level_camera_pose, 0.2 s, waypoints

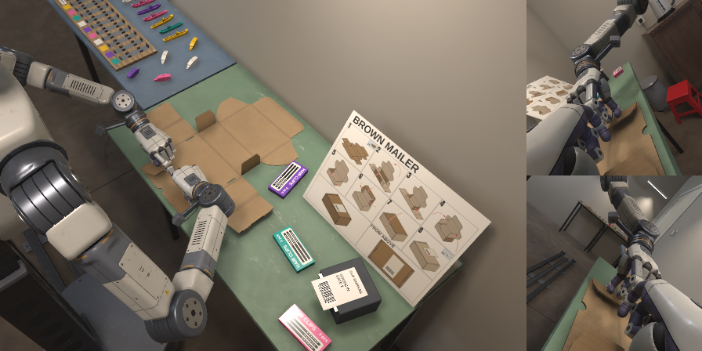R -240 1125 769, -28 90 35, -56 -44 70, 29, tips 16 16 107, 16 76 107, 6 44 74, -10 40 66, -21 39 59. L -297 1125 836, 30 90 -32, -60 44 66, 29, tips 16 -16 107, 16 -77 107, 6 -43 74, -10 -40 66, -21 -39 59. Base. Camera 1927, 0 81 59, 100 0 0
R440781442472590535444456570029t500500500i500500500m500500500r500500500l500500500 L426781459530590468440544566029t500500500i500500500m500500500r500500500l500500500 B500500500

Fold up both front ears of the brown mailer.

R440782442473590534444456570029t501500500r500500501 L425782459530590468439544566029
